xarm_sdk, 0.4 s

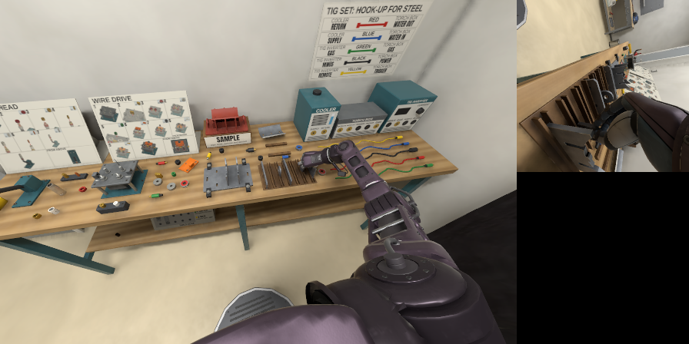R 548 -393 62, 57 -10 -82, 16 99 -1, 1, tips 13 31 104, 20 46 105, 5 45 105, -8 34 51, -18 33 46. Base. Head -19 50. Camera 124 -29 637, 61 -21 -77, -33 -94 0
arm.set_servo_cartesian([548.0, -393.1, 61.9, -179.5, 35.0, 171.1])
arm.set_gripper_position(15)
arm.move_thumb(12.5, 31.4, 104.0)
arm.move_index(20.3, 45.5, 105.5)
arm.move_middle(5.0, 45.2, 104.8)
arm.move_ring(-8.2, 33.8, 51.2)
arm.move_little(-17.7, 33.2, 46.3)
base.move(0.0, 0.0, 0.0)
head.move(-19.1, 50.1)

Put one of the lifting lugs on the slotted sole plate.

arm.set_servo_cartesian([558.9, -353.6, 108.9, -182.7, 35.4, 170.3])
arm.set_gripper_position(0)
arm.move_thumb(13.6, 44.8, 98.8)
arm.move_index(18.4, 37.9, 102.4)
arm.move_middle(4.3, 39.2, 101.4)
arm.move_ring(-8.1, 33.7, 48.2)
arm.move_little(-17.5, 33.5, 43.2)
